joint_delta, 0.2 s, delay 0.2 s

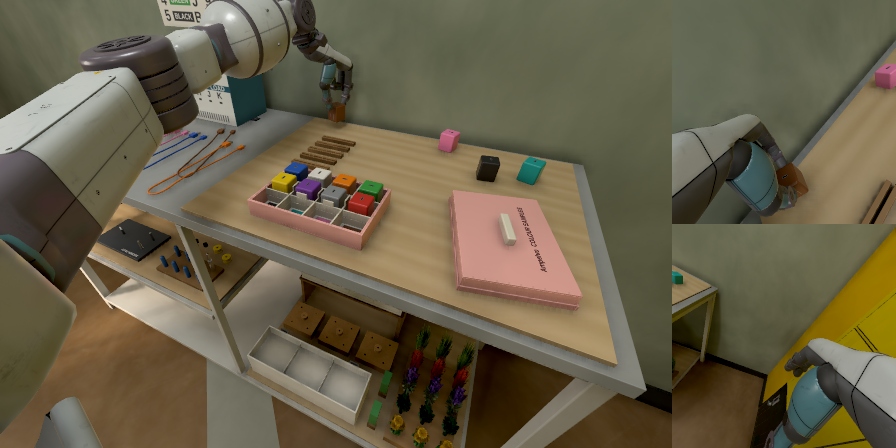R joints 43 98 18 109 93 -76 22, 636 -538 247, 0 0 -100, 100 0 0, 119, tips 21 -14 152, 30 130 154, 6 130 155. L joints 132 51 -87 39 100 -60 -22, 969 657 86, 3 0 -100, -99 12 -3, 19, tips 21 -30 153, 23 -84 155, 9 -54 83. Torso joints 269. Base. Head 40 39. Camera 248 55 378, 59 50 -63, 64 -77 0

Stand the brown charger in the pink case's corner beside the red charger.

R499497498501496501500500 L518591512694514460497485t501487498i502513497m500499496 T503 B500500500 E499500
